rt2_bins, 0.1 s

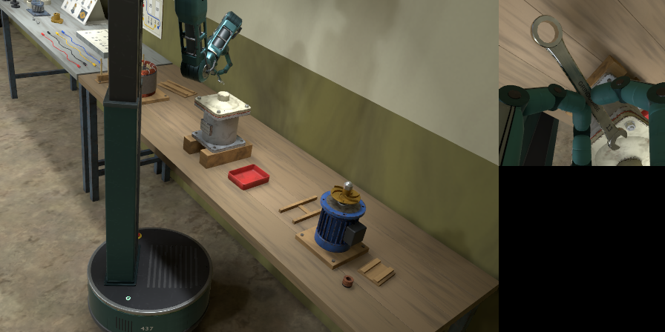R 214 309 262, 3 -1 -100, 64 -77 3, 4, tips 0 -6 135, 16 10 138, -6 3 135. Base. Camera 43 -1619 986, 16 85 -51, 98 -11 13

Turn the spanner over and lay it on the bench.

0 129 127 124 128 127 130 232 128 128 128 128 128 128 128 128 128 128 128 128
